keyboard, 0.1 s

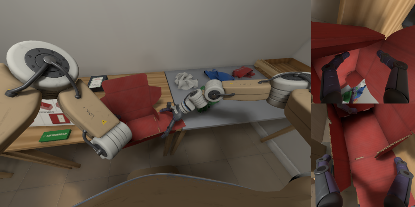R 33 519 284, -68 73 -11, -3 13 99, 126, tips 0 -87 138, 0 86 139. L -173 500 265, -7 74 67, -50 -61 62, 69, tips 0 43 146, 0 -43 147. Base. Head -7 51. Camera 1372, 0 78 63, 100 0 0

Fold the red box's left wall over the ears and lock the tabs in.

L> a5 r1 s2 k3 q5 z20 thumb 0 5 0 index 0 -6 -1
